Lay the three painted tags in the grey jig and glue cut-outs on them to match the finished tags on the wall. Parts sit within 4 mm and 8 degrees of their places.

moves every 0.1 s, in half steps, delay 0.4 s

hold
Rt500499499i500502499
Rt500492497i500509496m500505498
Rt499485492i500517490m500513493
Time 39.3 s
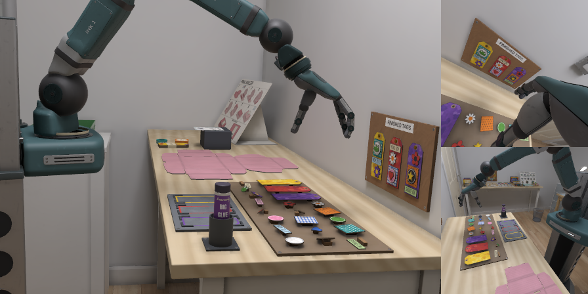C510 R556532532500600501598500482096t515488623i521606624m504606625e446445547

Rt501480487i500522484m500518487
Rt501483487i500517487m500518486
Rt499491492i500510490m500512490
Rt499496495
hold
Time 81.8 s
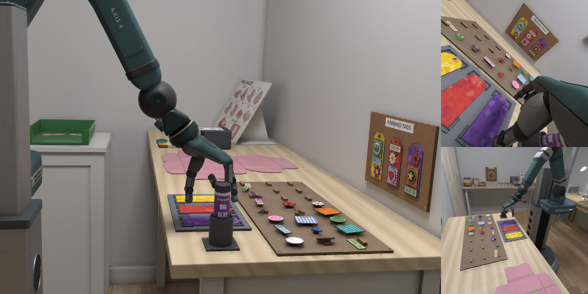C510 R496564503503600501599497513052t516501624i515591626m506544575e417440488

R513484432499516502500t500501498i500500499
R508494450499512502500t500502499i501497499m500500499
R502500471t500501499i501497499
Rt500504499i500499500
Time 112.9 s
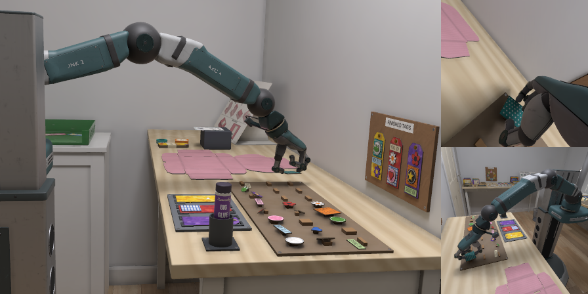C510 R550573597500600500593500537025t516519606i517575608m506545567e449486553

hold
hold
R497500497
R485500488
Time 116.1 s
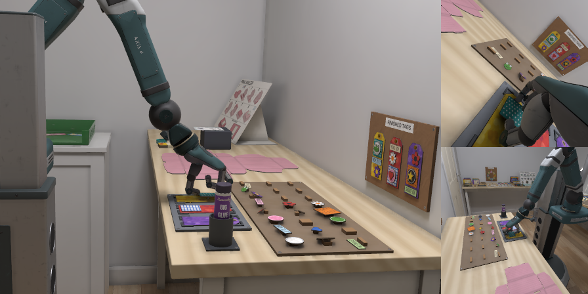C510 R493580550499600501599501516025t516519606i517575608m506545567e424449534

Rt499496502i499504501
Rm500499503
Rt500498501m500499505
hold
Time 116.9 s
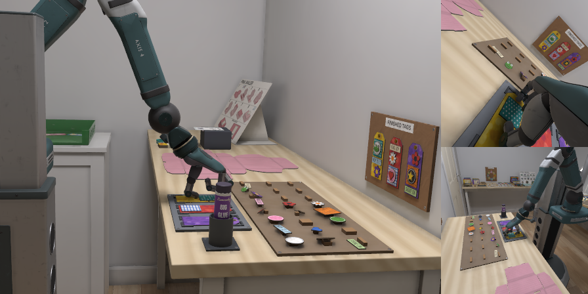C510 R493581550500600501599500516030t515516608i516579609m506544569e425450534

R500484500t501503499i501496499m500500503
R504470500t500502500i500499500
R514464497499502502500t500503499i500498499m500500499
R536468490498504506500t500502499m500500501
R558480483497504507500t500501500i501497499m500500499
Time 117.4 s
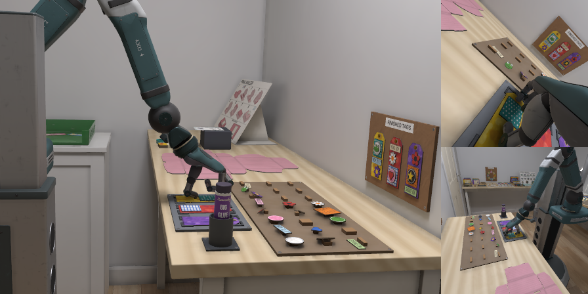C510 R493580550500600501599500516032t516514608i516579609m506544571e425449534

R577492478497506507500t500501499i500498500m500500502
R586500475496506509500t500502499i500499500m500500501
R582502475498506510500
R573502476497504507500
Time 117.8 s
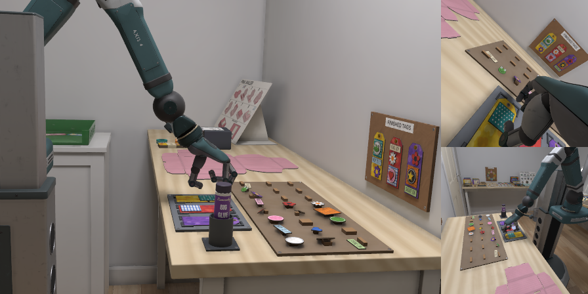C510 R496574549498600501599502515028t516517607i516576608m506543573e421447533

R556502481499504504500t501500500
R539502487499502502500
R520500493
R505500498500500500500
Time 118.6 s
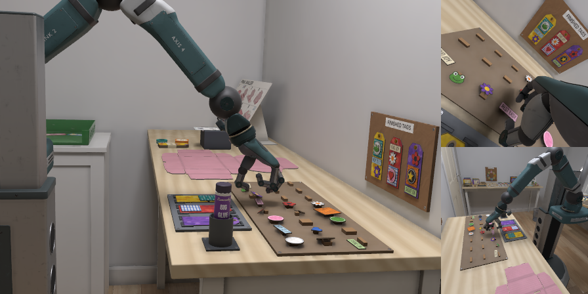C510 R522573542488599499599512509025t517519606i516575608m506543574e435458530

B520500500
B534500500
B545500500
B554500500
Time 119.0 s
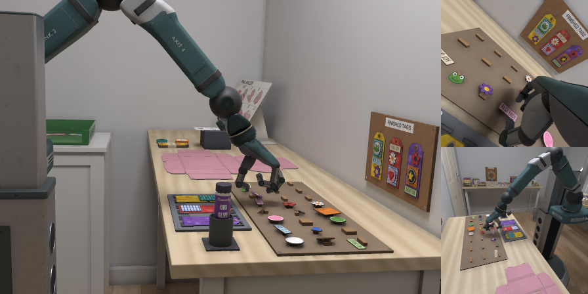C510 R522573542488599499599512509025t517519606i516575608m506543574e435458530

R501500498 B559500500
B561500500
B558500500
B552500500
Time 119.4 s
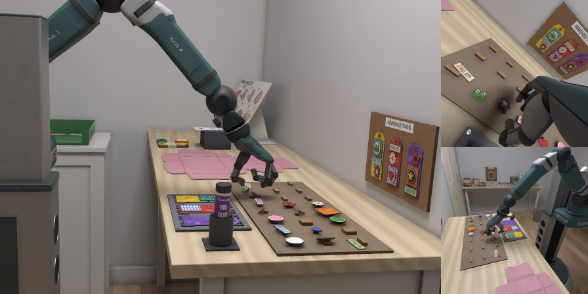C510 R519573558488599499599512509025t517519606i516575608m506543574e433458543

B543500500
B531500500
B518500500
hold
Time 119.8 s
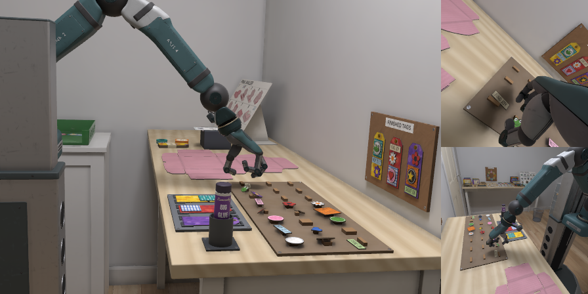C510 R515573583488599499599512509025t517519606i516575608m506543574e428458569

hold
hold
hold
hold
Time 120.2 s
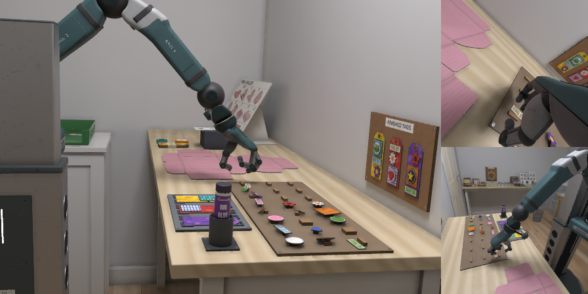C510 R513573595488599499599512509025t517519606i516575608m506543574e426458583

hold
R495520502
R489538507
R492534505500498500500
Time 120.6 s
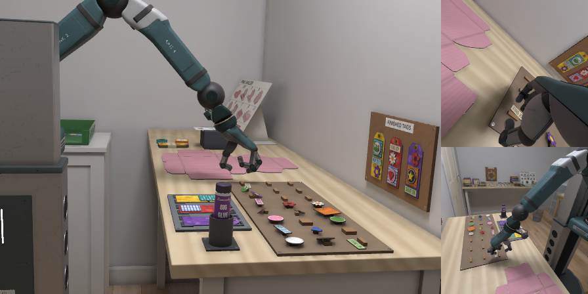C510 R513573595488599499599512509025t517519606i516575608m506543574e426458583

R497522501
R500512500
R500508500
R500504494500502500500
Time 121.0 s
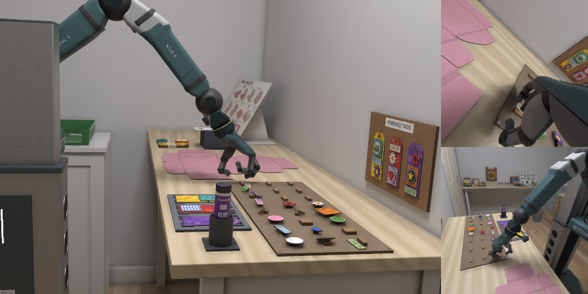C510 R512578595488599499599512509025t517519606i516575608m506543574e427460583

R501502485500504500500
R503500482500504500500
R503500482500504500500
R503500482
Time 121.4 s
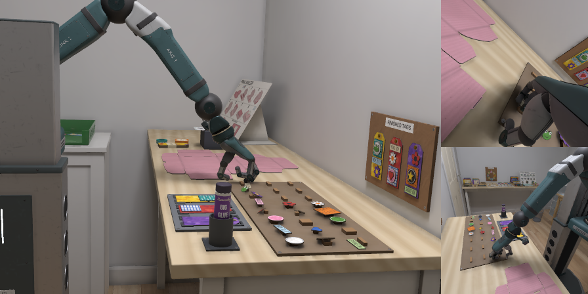C510 R512581595488599499599512509025t517519606i516575607m506543574e429461584

R502500484500502500500
R502496488500502500500
R502492494t500504500i500495500
R504482495
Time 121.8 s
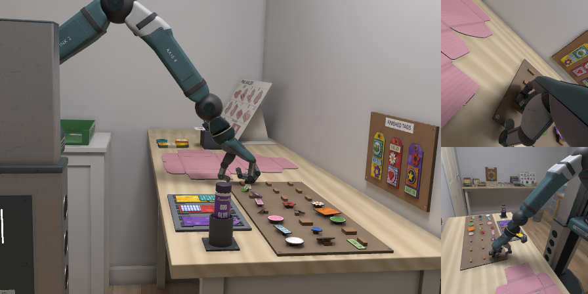C510 R512581591488599499599512507025t517519606i516575607m506543574e429461582

R510472491500502496500i500495500
R523472479500504489500t500502500i500495500
R533476470499506485500
R530484471501506485500t500503500i500498500
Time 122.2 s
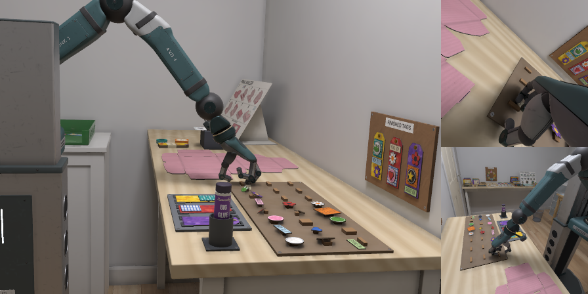C510 R513580589488599499599512506022t517521606i517572608m506543574e429461581

R524490477500504489500
R511494487t500499500i500499500
R504498495499500497500t500501499i500497499m500500498
Rt501500500i500499500m499500500
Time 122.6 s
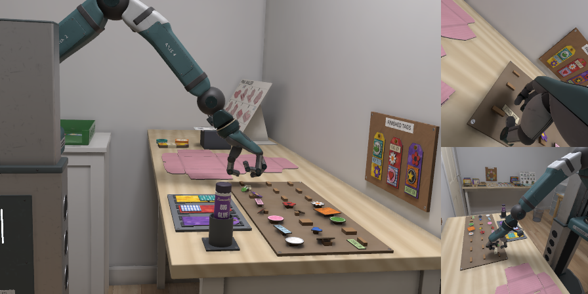C510 R518574585496600500600504502016t517524606i517567608m506543574e428460579

Rt500503499i500498499m500500498
R500502500t501502500i500501500m500500501
R498510499502502501500
R496520499502504501500t500500501
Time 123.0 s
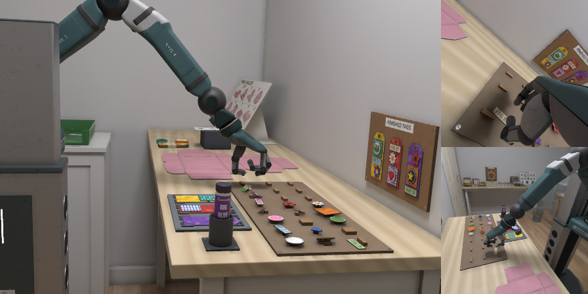C510 R521573582500600499600500501014t517525606i518565607m506543573e428460578

R496526499503504499500
R497528501503504499500
R497526501
R500520500
R500514500
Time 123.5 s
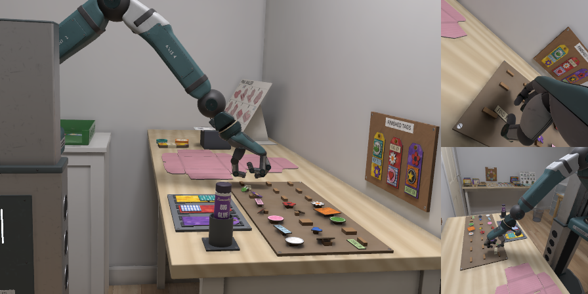C510 R520576582500600500600500500012t518528606i518566607m506543574e429461578

R498508499
R500504500
hold
hold
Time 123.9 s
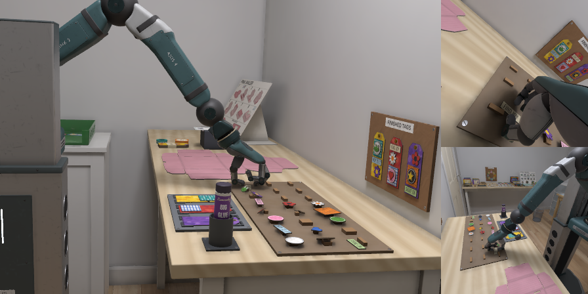C510 R520581582500600502600500498012t517527607i518566607m506543574e431464578

Rt500505500i500496501
hold
Ri500496500
Ri500495500
R498502499t500502500
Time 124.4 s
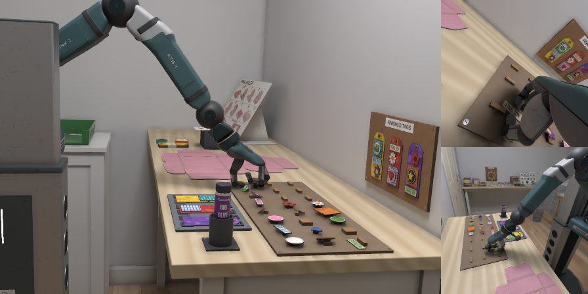C510 R520582582500600502600500498012t517527606i518566607m506543574e432464578

Ri500496500
Rt500499500i500499500
Rt500500499i500498499m500500499
Rt501501499m500500497
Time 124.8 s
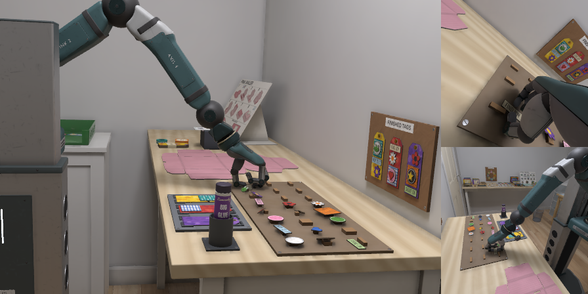C510 R520582582500600502600500498005t517532606i518561607m506543574e432464578

Rt501502499i501497499
Rm500500497
Rt500502499m500500497
Ri500497499m500500497
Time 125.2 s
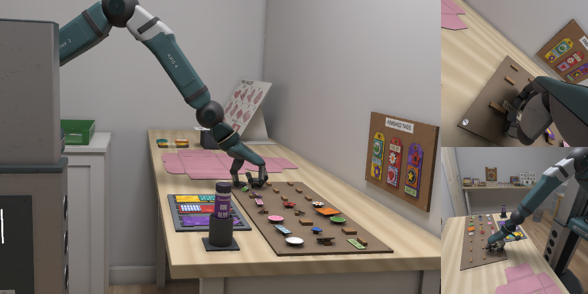C510 R520582582500600502600500498004t517532606i518560608m506543574e432464578

R500500500m500500497
R500494500
R499484502
R494466504
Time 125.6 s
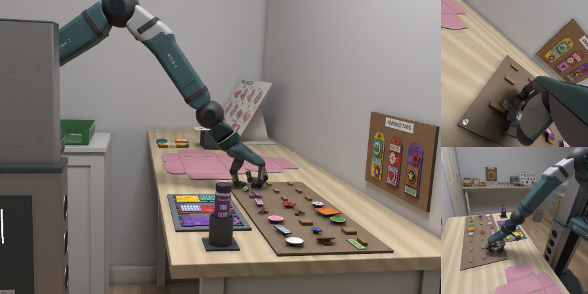C510 R520582582500600502600500498004t518533606i519559607m506543570e432464578

R486454510500498500500
R462462528500494500500
R436478546500492500500
R418492559500488500500
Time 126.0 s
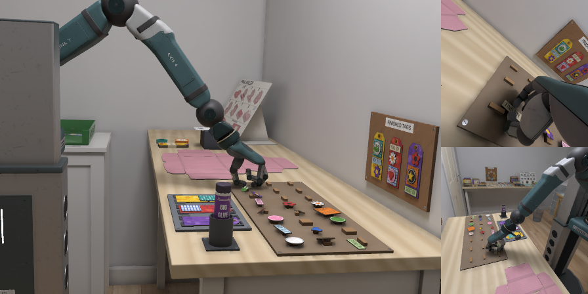C510 R520580582500600502600500498004t518533607i518559608m506543567e431463578

R412500563499486502500
R414504564499486502500
R419506561500486500500
R434504550500488500500
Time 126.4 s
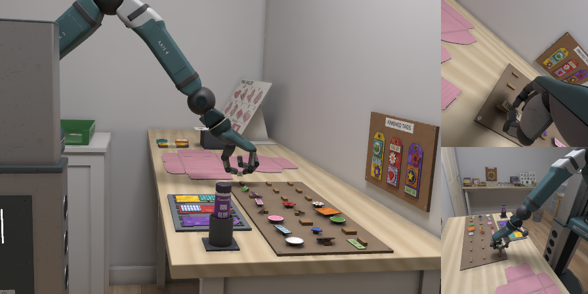C510 R512573588500600502600500502004t518533607i518559608m506543567e423455580

R454502536501492503500
R478502519501496503500
R493502508
hold
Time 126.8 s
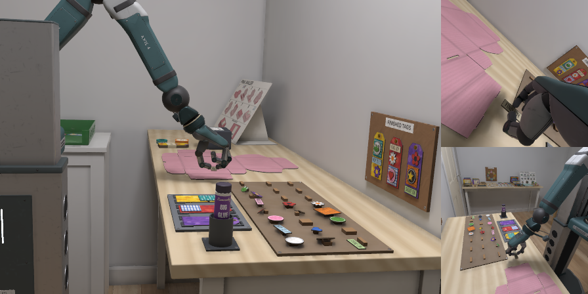C510 R493573601501600502599499513004t518533607i518559608m506543567e415449585

hold
hold
B494500500
B484500500
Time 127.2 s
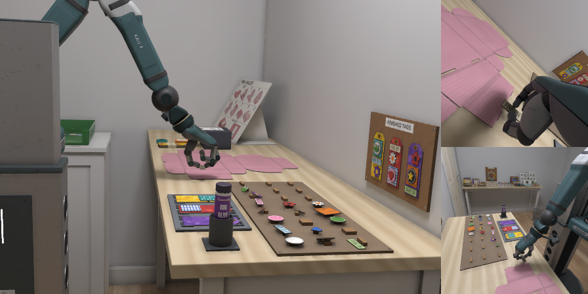C510 R487574605500600502599500517004t518533607i518559608m506543567e412447587

B472500500
B462500500
B453500500
B445500500
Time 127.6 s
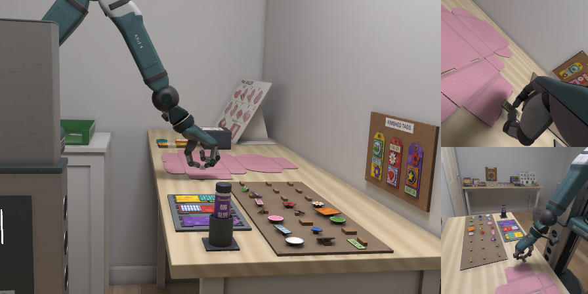C510 R487574604500600502599500517004t518533607i518559608m506543567e412447586

B439500501
B436500501
B435500500
B435500500
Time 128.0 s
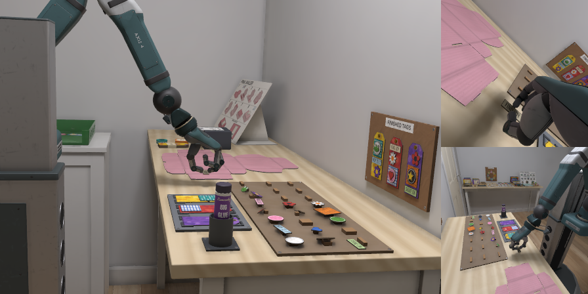C510 R490574587500600502599500517004t518533607i518559608m506543567e415447571

B437500500
B442500500
B449500500
B457500501
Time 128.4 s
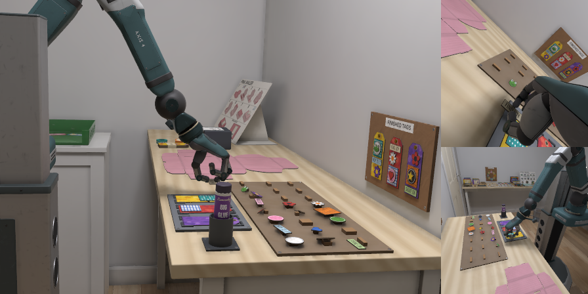C510 R495574559499600502599500517004t518533607i518559608m506543567e420447544

B467500501
B477500500
B488500500
hold
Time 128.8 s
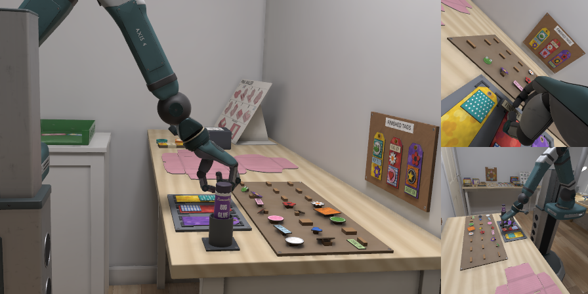C510 R500574535499600502599500517004t518533607i518559608m506543567e424447518

hold
hold
hold
hold
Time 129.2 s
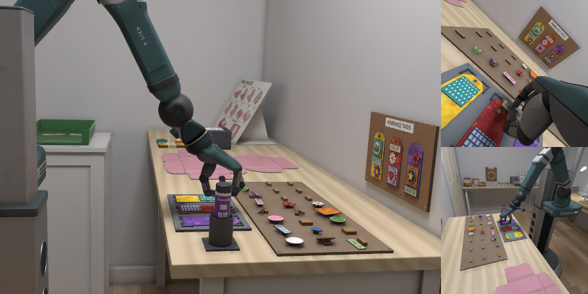C510 R501574526499600502599500517004t518533607i518559608m506543567e426447508

hold
R498516510500498500500
R497532518500496500500
R499532515500496500500
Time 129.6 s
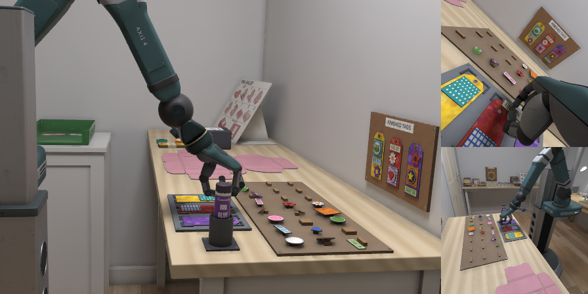C510 R501574527499600502599500517004t518533607i518559608m506543567e426447508

R498522506
R497512501
R500510500t499501499m500501499
Ri500499500m500501500
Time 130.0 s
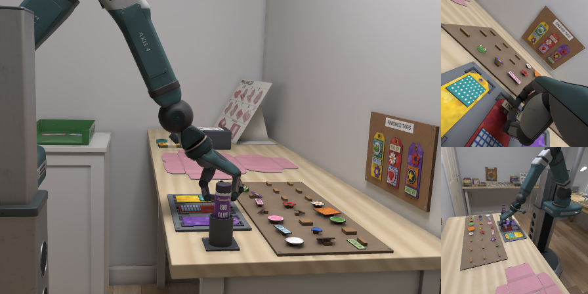C510 R501578529499600502598500519004t518533607i518559608m506543567e429449509

Rt500499500i500501500m500499500
Rt500496500i499503500m500499501
Rt500494501i499505500
Rt500496500i499505500m500500503
